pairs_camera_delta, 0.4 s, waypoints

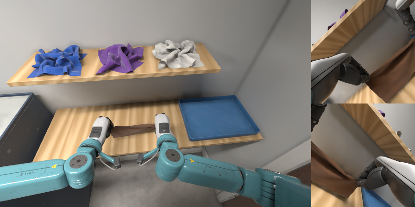R 17 85 588, -1 13 99, -2 -99 13, 0, tips 14 39 125, 21 48 125, 5 48 125. L -187 95 578, -1 12 99, 2 99 -12, 0, tips 17 -41 125, 21 -49 125, 7 -43 124. Base. Camera 612, 0 -67 -74

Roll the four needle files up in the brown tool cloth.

R: position x=+0 y=-19 z=-5 thumb thumb_x=+5 thumb_y=+29 thumb_z=-13 index index_x=-3 index_y=-19 index_z=-9 middle middle_x=+0 middle_y=-8 middle_z=-5 | L: position x=-1 y=-19 z=-4 thumb thumb_x=+2 thumb_y=-29 thumb_z=-13 index index_x=-3 index_y=+20 index_z=-10 middle middle_x=-2 middle_y=+5 middle_z=-4 | base forward=+0 left=+0 turn_left=+0.0
